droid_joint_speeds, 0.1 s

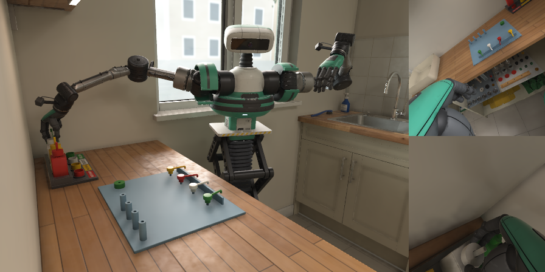R joints 49 113 -77 63 80 -69 92, 89 -860 132, 1 -1 -100, -66 -75 0, 31, tips 15 24 124, 24 70 125, 6 71 125, -10 42 57, -22 41 51. L joints 107 91 -64 129 127 -84 -15, 298 236 337, 0 0 -100, -46 89 0, 96, tips 15 12 123, 21 -106 124, 4 -106 125, -13 -107 122, -28 -104 102. Torso joints 301. Base. Camera 1295 -510 438, -94 23 -26, 24 97 0

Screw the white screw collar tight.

[0.01, -0.06, 0.05, -0.11, 0.01, -0.08, -0.06, 0.83, 0.000, 0.000, 0.000, 0.000, 0.000, 0.000, 0.000, 0.000, 0.000, 0.000, 0.000, 0.000, 0.000, 0.000, 0.000, 0.00, 0.01, 0.00, 0.01, 0.00, 0.00, 0.00, 0.00, 0.000, 0.000, 0.000, 0.000, 0.000, 0.000, 0.000, 0.000, 0.000, 0.000, 0.000, 0.000, 0.000, 0.000, 0.000, 0.000, 0.000, 0.000, 0.00]
